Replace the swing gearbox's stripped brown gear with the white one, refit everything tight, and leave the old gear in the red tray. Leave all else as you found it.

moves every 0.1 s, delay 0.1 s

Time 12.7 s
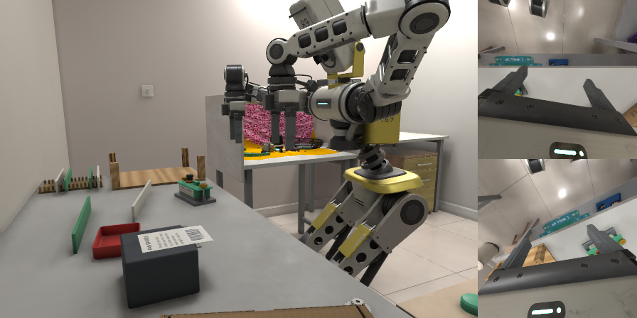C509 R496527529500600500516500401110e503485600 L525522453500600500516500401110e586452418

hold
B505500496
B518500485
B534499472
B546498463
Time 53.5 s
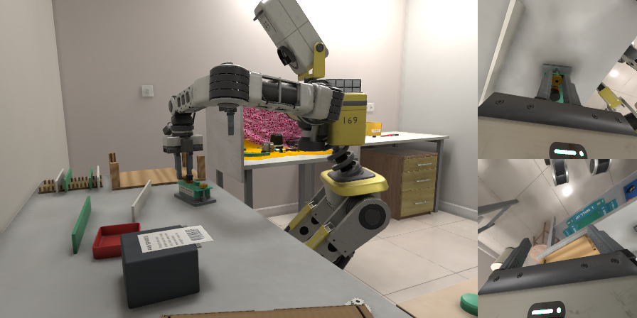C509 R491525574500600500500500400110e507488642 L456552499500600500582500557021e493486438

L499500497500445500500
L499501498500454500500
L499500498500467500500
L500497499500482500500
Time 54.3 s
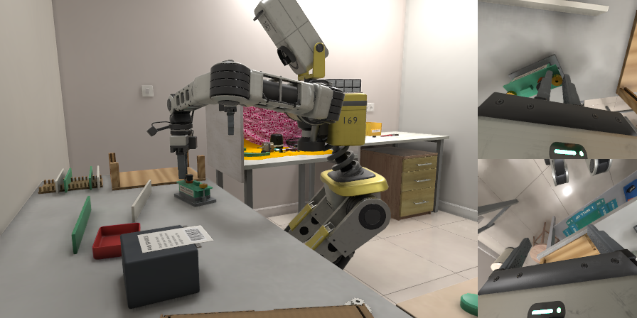C509 R491525574500600500500500400110e507488642 L455550497500600500502500600021e494485437

hold
L500498500
L499496499500502500500
L495488497500508500500
L490483493500517500500e502493499
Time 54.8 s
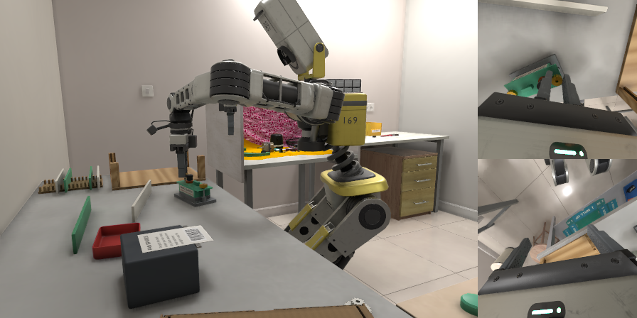C509 R491525574500600500500500400110e507488642 L455549497500600500503500600021e494484437

L484487488500532500500e501495500
L479495484500544500500
L478502484500550500500
L480509485500548500500
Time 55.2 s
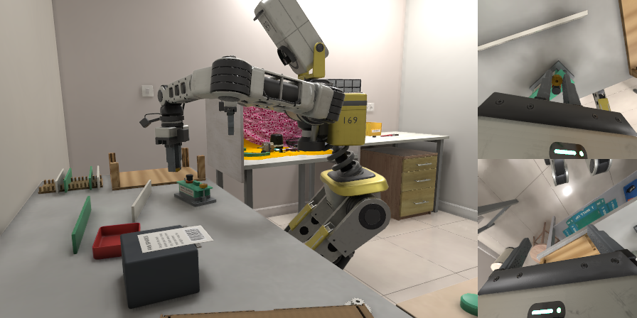C509 R491525574500600500500500400110e507488642 L449544493500600500546500589021e494483437

L485522489500532500500
L489533492500514501500
L495538496
L499537499500501500500
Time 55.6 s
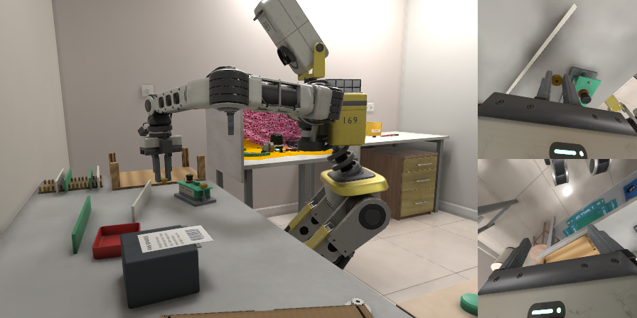C509 R491525574500600500500500400110e507488642 L442553487500600500582500558021e493489437

L500527500
L500515500
hold
L500505500
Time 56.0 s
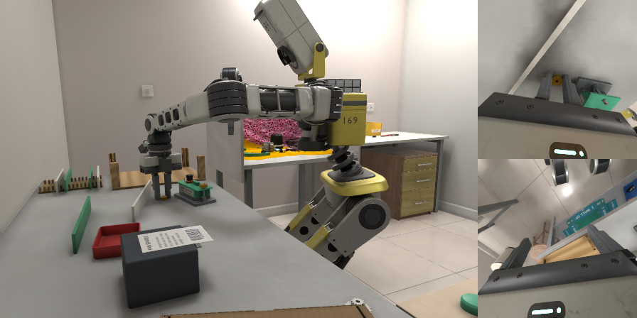C509 R491525574500600500500500400110e507488642 L441564487500600500582500557021e492495438

hold
hold
L500505500500500500511
hold
hold
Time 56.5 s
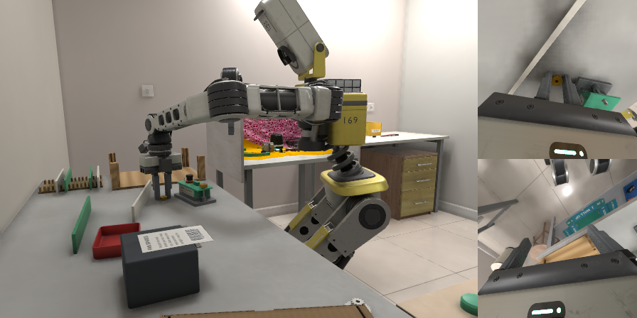C509 R491525574500600500500500400110e507488642 L441565487500600500582500557032e492495438

hold
L500498501
L500491501
L500479500
L500467500e503481498
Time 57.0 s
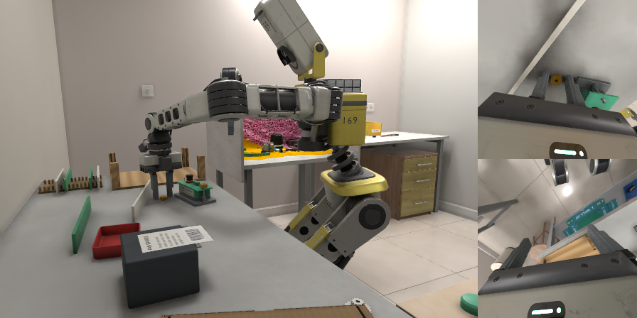C509 R491525574500600500500500400110e507488642 L441562487500600500582500557032e492494438

L503463499500504500496
L509467496500512500500
L515477493500523500500
L520488491500535500500
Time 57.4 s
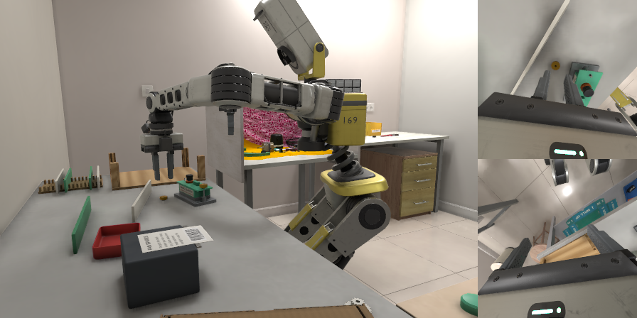C509 R491525574500600500500500400110e507488642 L444548486500600500589500546028e494487436

L524496489500543500500
L525499488500546500500
L526500488499546500500
L527500488499546499500
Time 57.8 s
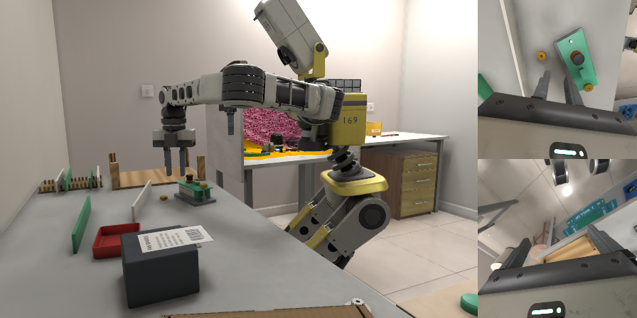C509 R491525574500600500500500400110e507488642 L454546481499600500599501484028e501487427

L527500488500546499500e518501482
L526501488500546499500e519499483
Re501497500 L525500489500543500500
L523500490500539500500
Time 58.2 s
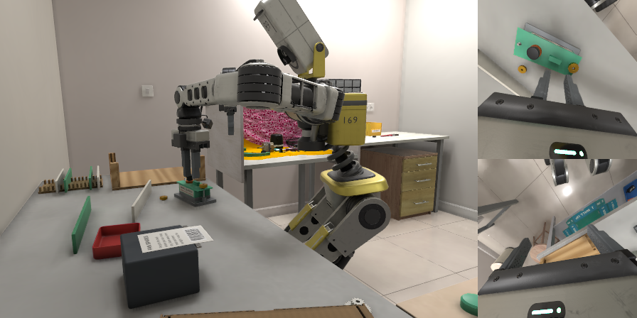C509 R491525574500600500500500400110e507488642 L466546476499600500566500425028e508487419

L516500492500528499500
L507501496500513499500
L501500500
hold
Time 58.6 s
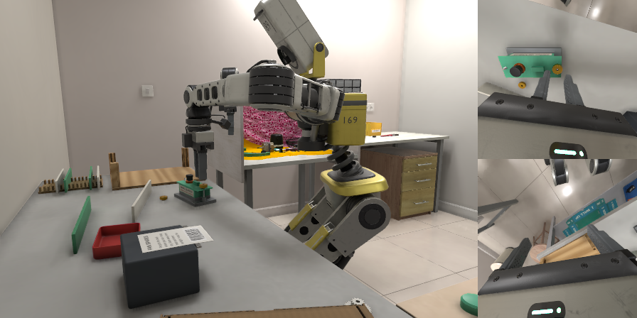C509 R491525574500600500500500400110e507487643 L472546474500600500537501407028e514488415

hold
L500507501
L500514501499499500500
L500516501
L500514501
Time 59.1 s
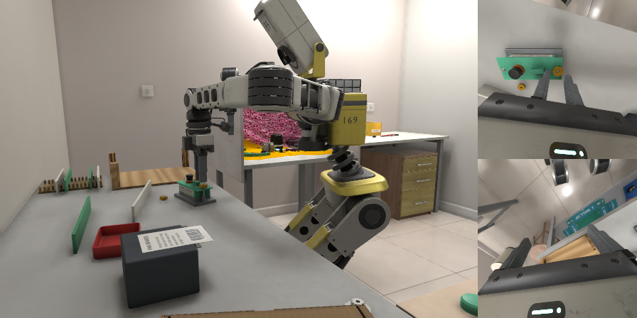C509 R491525574500600500500500400110e507487643 L472549474500600500538500408028e513489415

L500509500
hold
hold
L500500500500500500472
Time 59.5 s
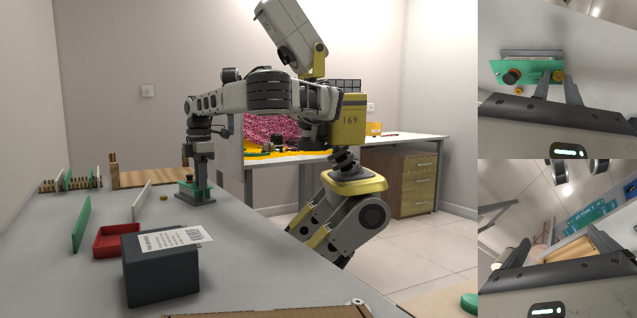C509 R491525574500600500500500400110e507487643 L471553474500600500538500408028e513491416

hold
hold
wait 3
L500503500
L500505500500498500500
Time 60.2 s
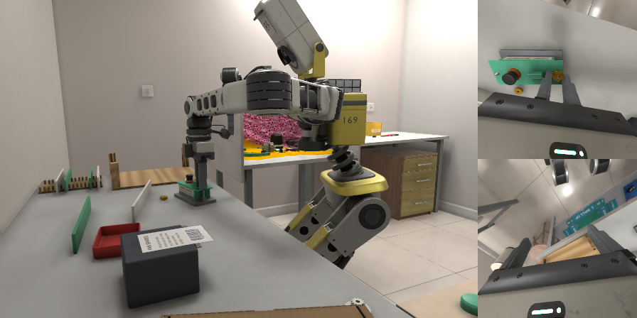C509 R491525574500600500500500400110e507487643 L471553474500600500538500408021e513491416

L500505500500489500500
L501505499500477500500
L501505499500467500500
L501505499500463500500
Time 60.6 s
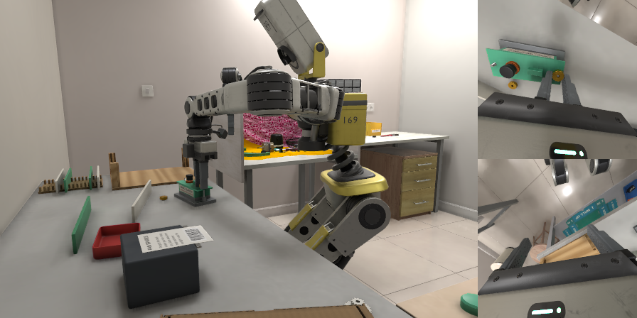C509 R491525574500600500500500400110e507487643 L472553474500600499558500419021e513491415

L501505500501475500500
hold
L500505500500498500500
L500505500
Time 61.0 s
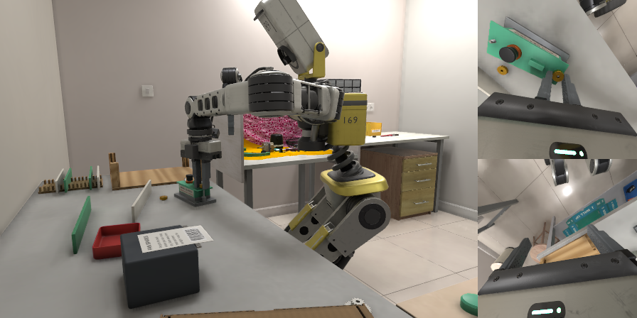C509 R491525574500600500500500400110e507487643 L472553473500600500579500439020e514492415

hold
L500505500500496500500
L501502500500477500500e500496501
L501500499500457500500
L502499499500448500500
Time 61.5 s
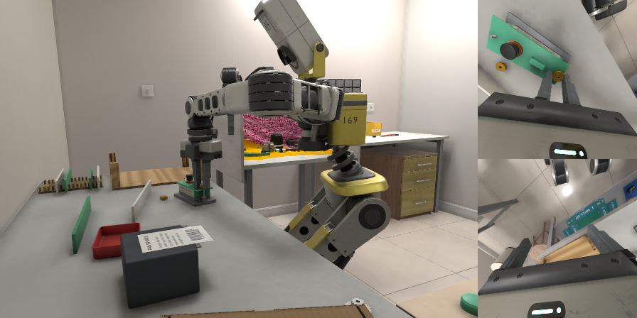C509 R491525574500600500500500400110e507487643 L472553473500600500587500451020e514491415

L502499500500446500500
L502499500500446500500
L502499501501446500500e501496500
L502499501501446500500
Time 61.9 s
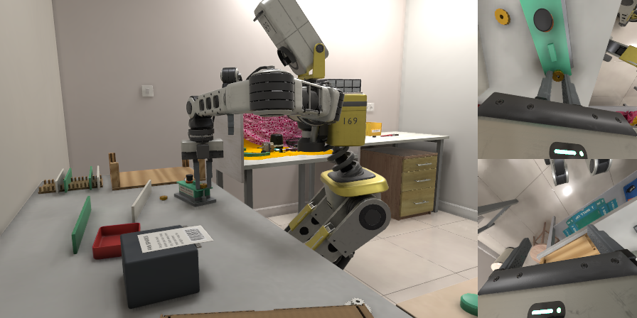C509 R491525574500600500500500400110e507487643 L473553473500600500596500527020e514491415

L501499502500446500500
L501499502500446500500
L501499502500446500500
L500499503500446500500
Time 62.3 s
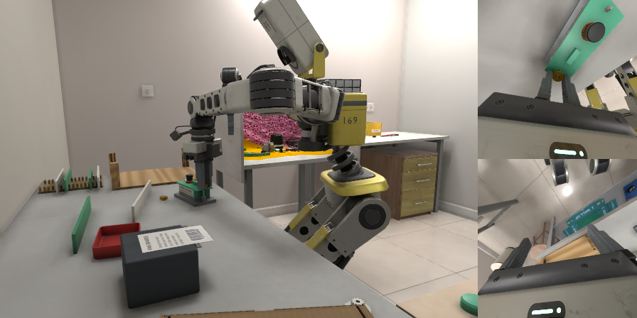C509 R491525574500600500500500400110e507487643 L474553474500600500547500588020e514490415

L500499503500446500500e498495502
L499499503500446500500
L499500502500448500500
L499500502500456500500
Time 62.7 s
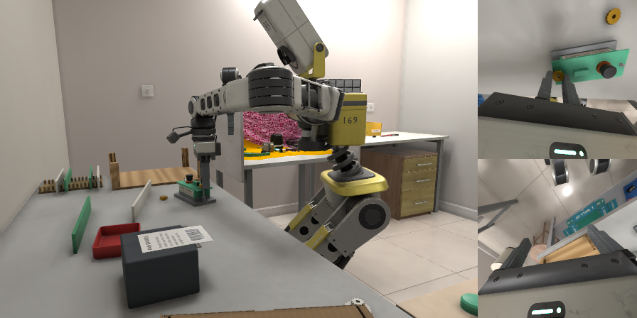C509 R491525574500600500500500400110e507487643 L474553475500600500469500595020e514490415

L499500501500466500500
L499500501500481500500
hold
hold
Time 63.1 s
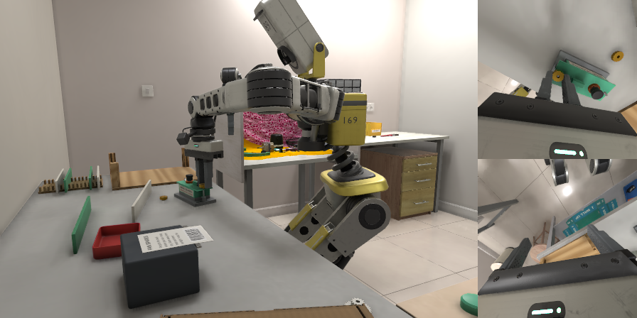C509 R491525574500600500500500400110e507487643 L474553476500600500427500568020e513490415

L500499499500523500510
L501499498500547500509e501499500
L501500498500556500500
L501500498500556500500
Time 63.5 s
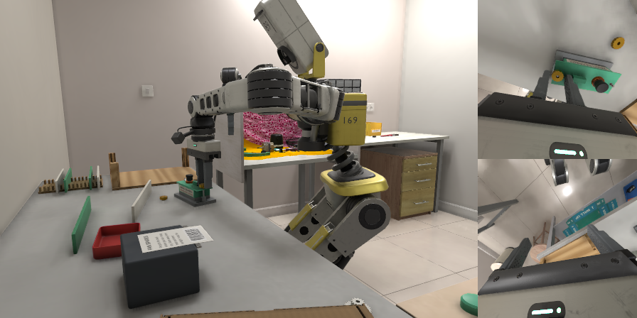C509 R491525574500600500500500400110e507487643 L474552475500600500453500588029e513490415

L501500497500556500500
L500500497500556500500e502498499
L499500498500556500500
L499500498500555500500
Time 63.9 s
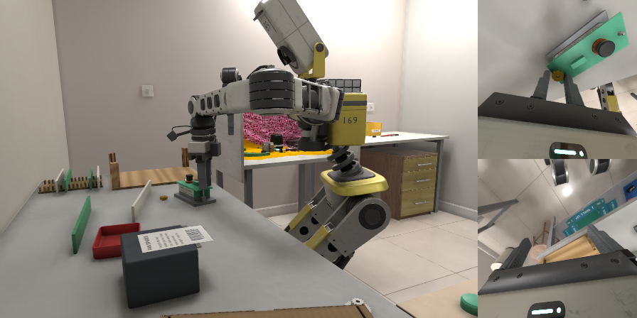C509 R491525574500600500500500400110e507487643 L474552474500600500534500594029e514490415

L499500498500555500500
L498500498500556500500
L497500499500556500500e499498501
L497500500500556500500
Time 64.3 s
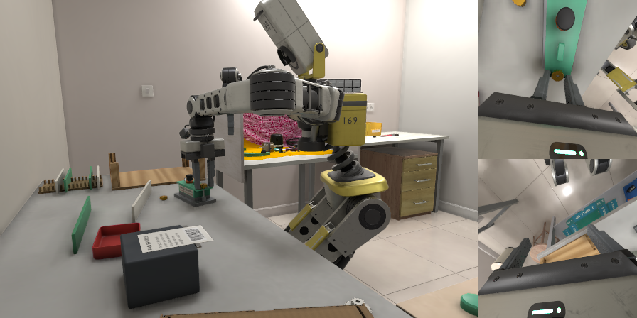C509 R491525574500600500500500400110e507487643 L473552473500600500593500538029e514491414

L497500501500556500500
L498501500500556500500
L498500501500556500500
L498500501500554500500e497498503
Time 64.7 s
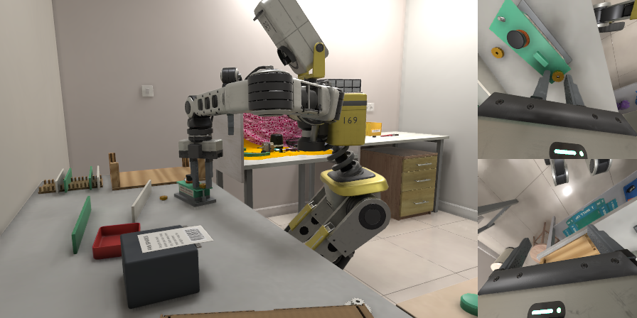C509 R491525574500600500500500400110e507487643 L472552473500600500590500456029e514491415

L498500502500545500500
L499500501500530500471
L501500500500495500500
L501500499500462500500
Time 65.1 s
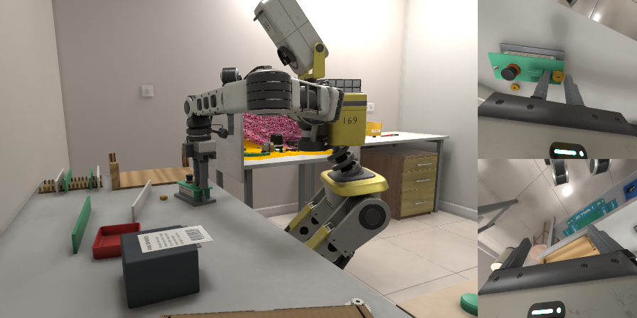C509 R491525574500600500500500400110e507487643 L472552474500600500545500411024e513491416

L502500499500447500500
L502500499500444500500e502497499
L503500499500444500500
L503500500500444500500
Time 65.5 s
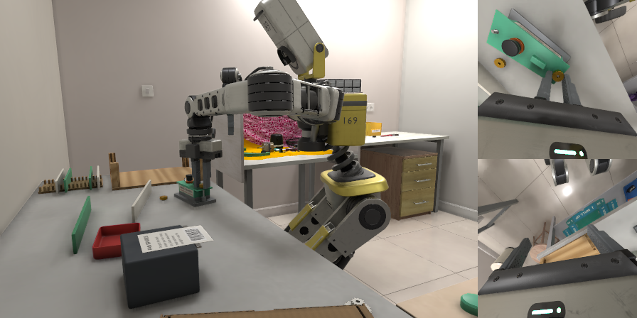C509 R491525574500600500500500400110e507487643 L472552473500600500591499459021e514491415

L503500500500444500500
L503500501500444500500
L503500502500444500500e501498499
L502500502500444500500
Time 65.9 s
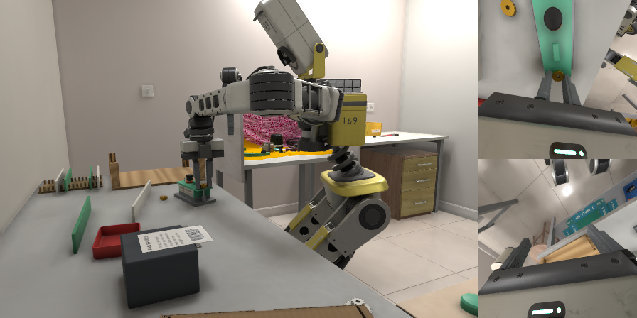C509 R491525574500600500500500400110e507487643 L473552473501600500591500540021e514491415

L502500502500445500500
L501500503500445500500e499497501
L501500503500444500500
L500500503500444500500
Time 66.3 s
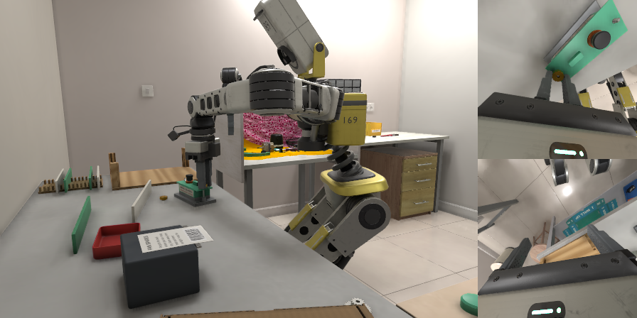C509 R491525574500600500500500400110e507487643 L474552474500600500532500595021e514490415

L500500503500444500500
L499500503500446500500e497497503
L499500502500455500500
L499500502500466500500
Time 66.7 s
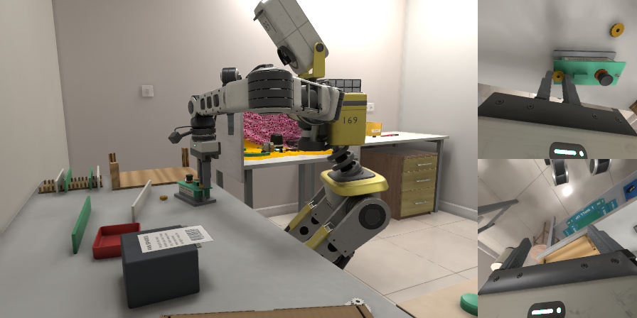C509 R491525574500600500500500400110e507487643 L474552475500600500452500587021e514490415

L500500501500481500500
hold
L500500501500499500500
hold
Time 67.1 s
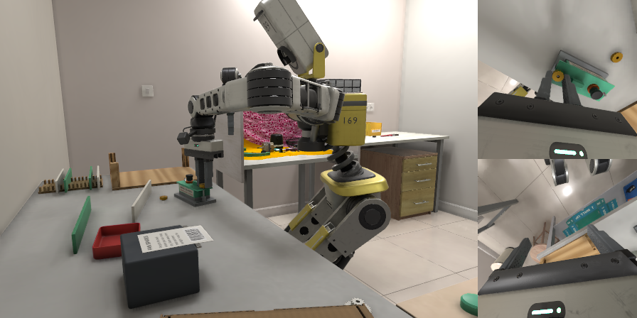C509 R491525574500600500500500400110e507487643 L474552476500600500426500568021e513490415

hold
L501500500500524500510
L502500499500547500507
L501500498500556500500e502498499
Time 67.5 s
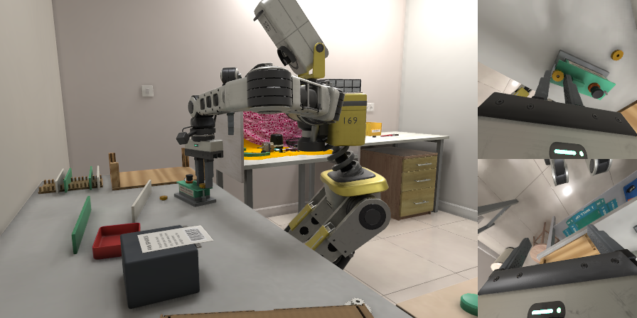C509 R491525574500600500500500400110e507487643 L474552476500600500436500577031e513490415

L501500497500556500500
L500500497500556500500
L500500497500556500500
L499500498500555500500
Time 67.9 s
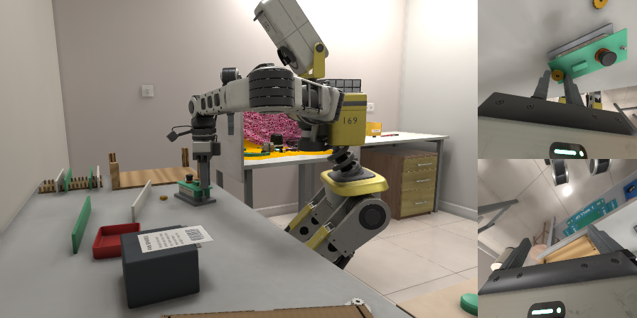C509 R491525574500600500500500400110e507487643 L474552475500600500514500599028e514490415

L498500498500555500500e500499500
L498500498500556500500
L498500498500556500500
L498500499500556500500
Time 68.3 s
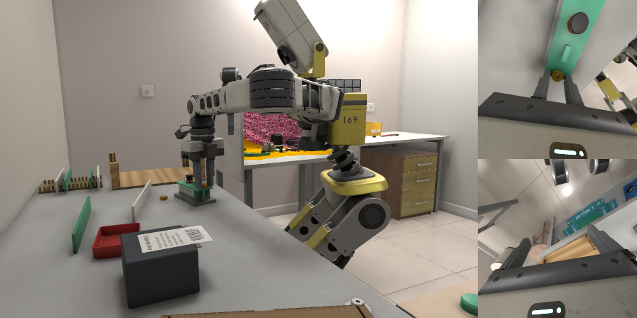C509 R491525574500600500500500400110e507487643 L474552474500600500583500556028e514490415

L497500500500556500500
L497500500500556500500e498497502
L497500500500556500500
L498499501500556500500
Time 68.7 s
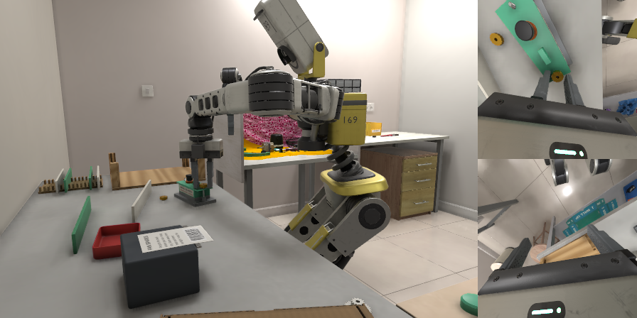C509 R491525574500600500500500400110e507487643 L473552474501600500597499476028e514491415

L499500502500554500500
L498500502500545500500
L499500501500530500472
L500501500500495500500
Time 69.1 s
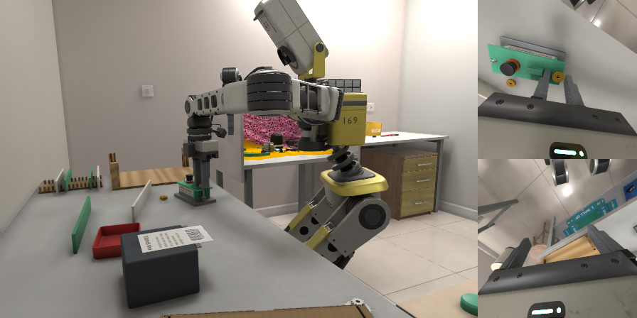C509 R491525574500600500500500400110e507487643 L472552474500600500553500415028e513491415

L501500499500462500500e502498498
L502500499500447500500
L503500499500444500500
L503500499500444500500e503498498
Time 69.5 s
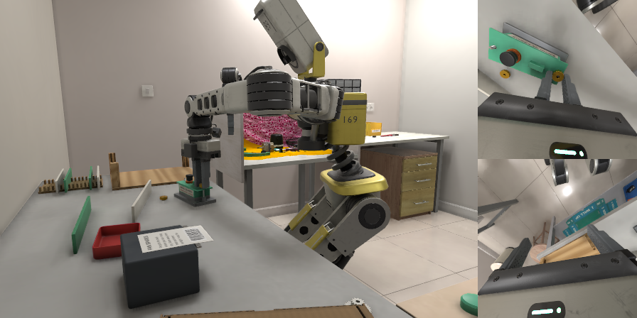C509 R491525574500600500500500400110e507487643 L472552474500600500581499441021e513491415

L503501500500444500500
L503501500500444500500
L503501501500444500500
L503501501500444500500e501496500
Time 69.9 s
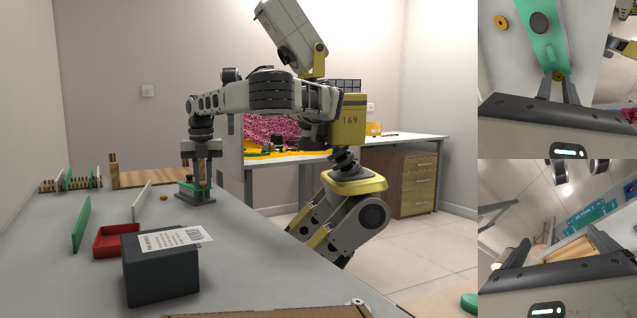C509 R491525574500600500500500400110e507487643 L473552474500600500598500520021e514491415

L503501502500444500500
L503501502500445500500
L503501503500445500500
L502501503500444500500
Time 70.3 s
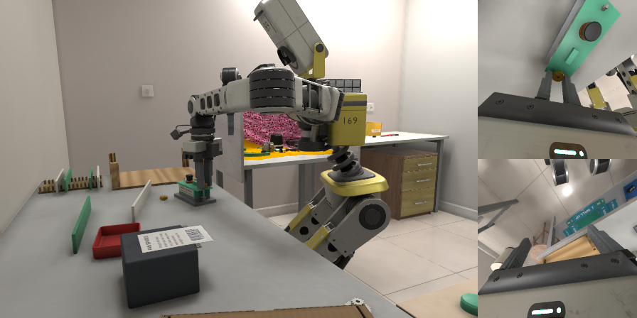C509 R491525574500600500500500400110e507487643 L474552474500600500551500586021e514490415

L501501503500444499500e498498501
L500501503501444499500
L500501503501446500500
L500501502500455500500
